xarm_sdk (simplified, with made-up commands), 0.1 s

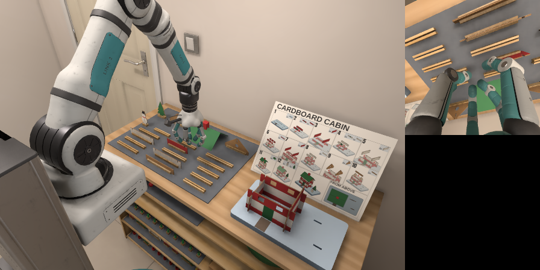R 547 31 911, 0 0 -100, 98 22 0, 19, tips 0 -16 147, 41 -13 147, 11 15 147, -11 15 147, -41 -13 147. Base. Camera -161 -499 1577, 67 45 -59, 55 -84 -1
arm.set_servo_cartesian([546.9, 30.6, 911.4, 179.9, -0.2, 102.6])
arm.set_gripper_position(103)
arm.move_thumb(0.0, -16.1, 146.6)
arm.move_index(40.7, -13.3, 146.6)
arm.move_middle(10.6, 14.6, 146.5)
arm.move_ring(-10.8, 15.1, 146.5)
arm.move_little(-40.7, -13.3, 146.6)
base.move(0.0, 0.0, 0.0)

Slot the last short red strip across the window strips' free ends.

arm.set_servo_cartesian([557.5, 83.0, 898.4, 180.0, -0.1, 94.1])
arm.move_index(40.4, -13.3, 146.5)
arm.move_middle(10.9, 15.0, 146.6)
arm.move_ring(-10.7, 15.1, 146.5)
arm.move_little(-40.4, -13.3, 146.5)
base.move(-0.2, 0.0, 0.0)
